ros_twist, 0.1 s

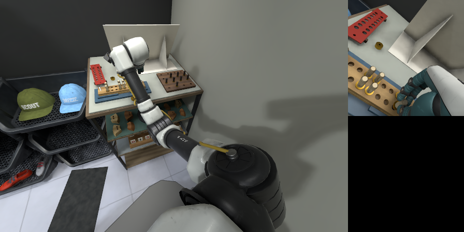R 619 -334 83, 4 -2 -100, 92 -38 4, 3, tips 15 37 125, 24 56 126, 6 56 125, -10 42 57, -22 41 52. Base. Head -46 45. Camera 110 -62 456, 40 -51 -76, -71 -70 9

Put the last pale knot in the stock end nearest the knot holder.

twist: {linear: {x: 0.001, y: -0.001, z: -0.025}, angular: {x: 0.00, y: 0.00, z: 0.00}}
gripper: {position: 0.000}
thumb: {thumb_x: 0.000, thumb_y: 0.000, thumb_z: 0.000}
index: {index_x: 0.000, index_y: 0.000, index_z: 0.000}
middle: {middle_x: 0.000, middle_y: 0.000, middle_z: 0.000}
ring: {ring_x: 0.000, ring_y: 0.000, ring_z: 0.000}
little: {little_x: 0.000, little_y: 0.000, little_z: 0.000}
cmd_vel: {linear: {x: 0.000, y: 0.000}, angular: {z: 0.00}}
head: {pan: 0.00, tilt: 0.00}
